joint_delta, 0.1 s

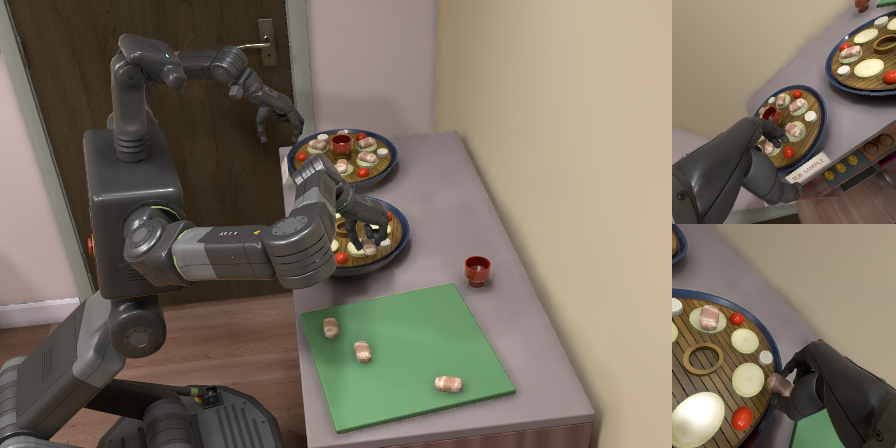R joints 127 47 -112 125 -111 71 -97, 472 -159 82, -1 0 -100, 100 -1 -1, 13, tips 15 27 124, 15 67 125, 6 44 71, -10 41 63, -21 39 57. L joints 126 84 -98 132 84 -72 36, 401 295 118, -1 0 -100, -97 26 0, 62, tips 15 -8 124, 24 -85 126, 6 -86 126, -10 -40 66, -22 -39 60. Torso joints 200. Base. Camera 54 -1394 1063, 22 78 -58, 95 -31 -5

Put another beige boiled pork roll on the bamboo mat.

R477451508494485477503497t500502500i500498500m500500501r500500501l499500501 L500500500500500500500501t500501500i500500500m500500500r500500500l500500500 B500500500
